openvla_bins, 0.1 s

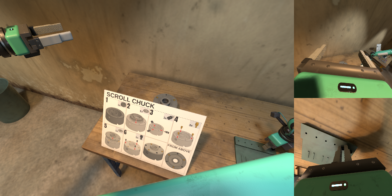R 579 235 663, -1 65 76, 96 -21 19, 9. L -248 -194 402, 80 -41 44, 60 51 -61, 110. Base. Camera 690, 0 -65 -76

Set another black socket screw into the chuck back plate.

128 127 127 128 128 128 1 128 128 128 128 128 128 255 128 128 128
